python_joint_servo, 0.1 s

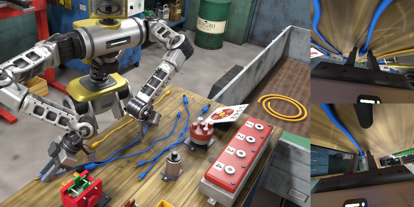R joints 95 66 -119 111 62 -104 -28, 349 -448 16, -17 -67 -73, 97 -24 0, 26. L joints 98 -15 -124 73 122 -100 15, 328 13 16, -31 61 -73, -89 -45 0, 31. Torso joints 380. Base. Camera 1054 -646 767, -61 56 -56, 64 76 7
right.servo_j([1.659, 1.147, -2.085, 1.938, 1.085, -1.823, -0.485])
right.gripper.move(0.026)
left.servo_j([1.708, -0.264, -2.161, 1.279, 2.127, -1.750, 0.258])
left.gripper.move(0.031)
torso.move(0.380)
base.move(0.000, 0.000, 0.000)

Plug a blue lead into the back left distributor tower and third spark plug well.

right.servo_j([1.654, 1.144, -2.088, 1.934, 1.083, -1.817, -0.483])
right.gripper.move(0.000)
left.servo_j([1.703, -0.265, -2.165, 1.276, 2.125, -1.747, 0.257])
left.gripper.move(0.000)
torso.move(0.379)
